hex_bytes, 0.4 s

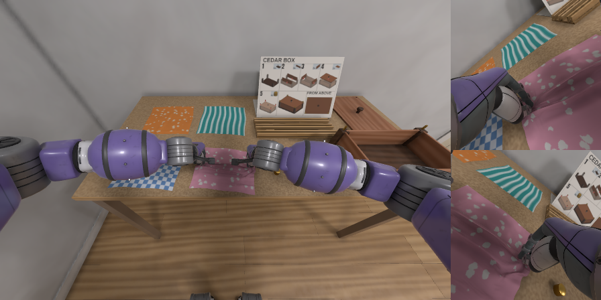R 99 492 347, 0 100 0, 6 0 100, 0, tips 14 50 120, 22 52 124, 3 56 125, -12 50 121. L -98 492 360, 0 100 1, -6 1 -100, 0, tips 15 -46 121, 23 -55 125, 4 -54 124, -12 -51 122. Base. Head 0 49. Camera 524, 0 75 66, 100 0 0

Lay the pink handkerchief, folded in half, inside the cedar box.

8007FF752800800800FFF800800800800800800800800800800800800800801752800800800FFF800800800800800800800800800800800800800800800800800
